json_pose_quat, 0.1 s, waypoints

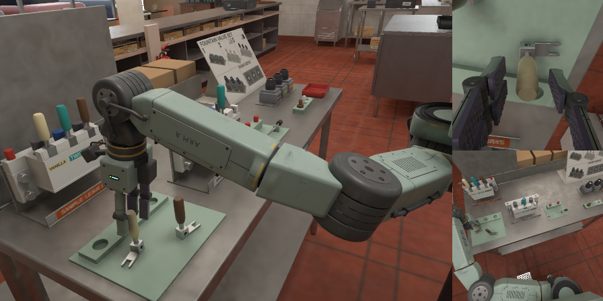R 676 448 86, 13 5 -99, -33 94 0, 44. Base. Camera 236 731 481, 53 -71 -47, -81 -58 -3
{"arm": {"position": [0.676, 0.448, 0.086], "rotation": [0.070, -0.167, 0.983, 0.013], "gripper": 0.044}, "base": [0.000, 0.000, 0.000]}

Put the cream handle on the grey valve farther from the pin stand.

{"arm": {"position": [0.677, 0.449, 0.073], "rotation": [0.070, -0.168, 0.983, 0.013], "gripper": 0.009}}
